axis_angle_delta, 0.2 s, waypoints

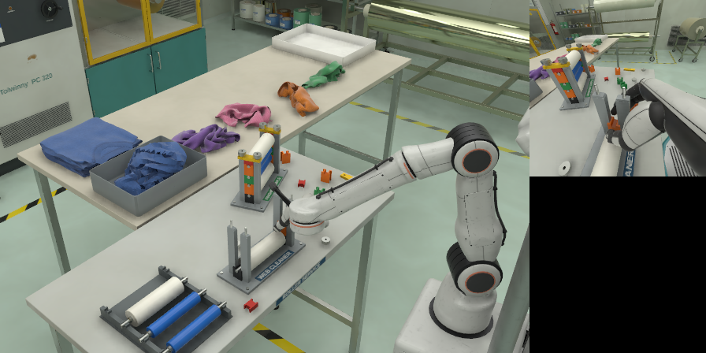R 593 52 85, 61 -11 -79, -16 -99 1, 35, tips 22 37 177, 34 93 178, 9 94 177, -14 58 92, -31 57 82. Base. Camera -46 1205 1103, 44 -71 -54, -85 -53 0

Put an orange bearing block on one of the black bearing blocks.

position: 0.0 0.0 1.6; rotation: -0.81 0.57 0.13 0.2; gripper: 3.9; thumb: -0.3 -0.2 0.0; index: 0.0 0.2 0.0; middle: 0.0 0.1 0.0; ring: 0.0 -0.1 0.2; little: 0.0 -0.1 0.2
base: 0.0 0.0 0.0
